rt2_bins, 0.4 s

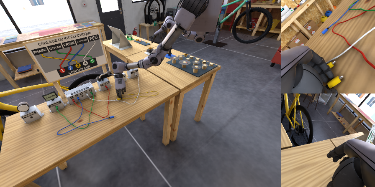R 400 -330 214, 0 2 -100, 100 0 0, 96, tips 15 -12 123, 26 106 124, 5 106 125, -16 106 122, -40 102 103. L 484 360 14, 2 0 -100, 52 -85 1, 22, tips 15 -28 124, 22 -65 125, 5 -65 125, -11 -40 66, -27 -38 59. Base. Camera -45 1002 672, 36 -68 -63, -91 -41 -7

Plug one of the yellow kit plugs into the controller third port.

0 128 128 128 128 128 128 0 128 128 128 128 128 128 128 128 128 128 128 128 128 128 128 128 128 128 128 128 128 219 128 125 128 128 132 128 128 133 128 128 128 128 128 128 128 128 128 128
